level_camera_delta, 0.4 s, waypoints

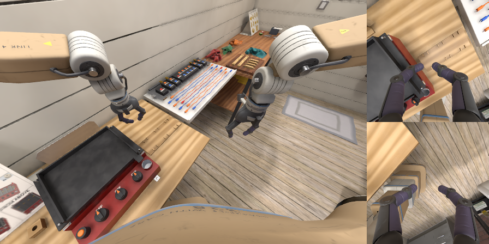R 218 404 272, 0 100 0, 99 0 15, 45, tips 0 -31 146, 0 30 147. L -213 411 353, -3 97 23, 92 -7 38, 17, tips 0 17 146, 0 -17 147. Base. Camera 1456, 0 77 64, 100 0 0

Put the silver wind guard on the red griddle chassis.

R499500501500500500500t500500500i500500500 L400500490495431481499t500499500i500501500 B500500500
